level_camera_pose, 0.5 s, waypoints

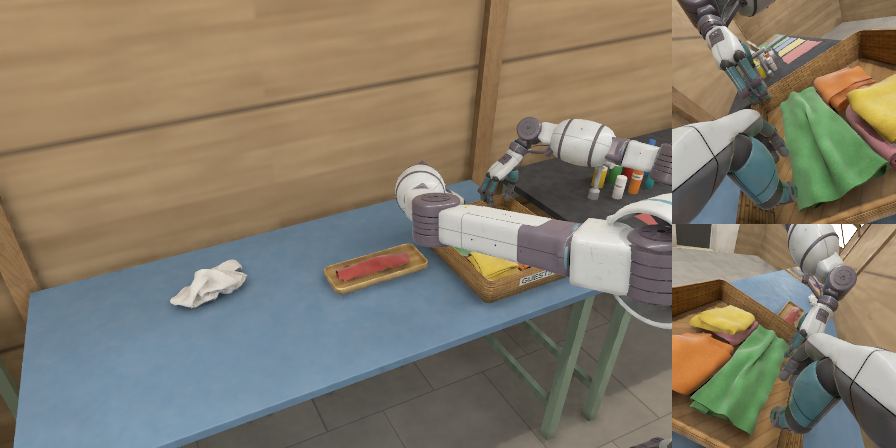R 527 973 1620, 0 100 -1, -93 0 -38, 45, tips 22 25 153, 30 90 155, 6 91 154. L 349 1039 1554, 2 100 1, -88 2 -48, 45, tips 22 -25 154, 30 -91 155, 6 -90 155. Base. Camera 1898, -2 55 84, 100 4 0
R632743655500600499407500462045t500500500i500500500m500500500 L587760639502600501412502452045t500500500i500500500m500500500 B500500500

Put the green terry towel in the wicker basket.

L587767639502600501412502452045
